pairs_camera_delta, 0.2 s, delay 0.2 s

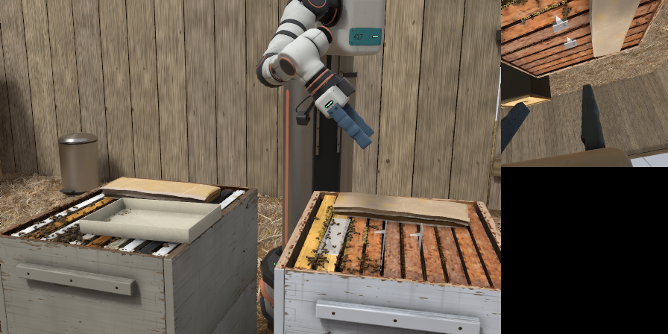R 239 -72 1115, 68 73 -1, 25 -23 94, 96. Camera 987, 0 -97 -23

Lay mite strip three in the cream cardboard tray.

position x=+0 y=+38 z=+9
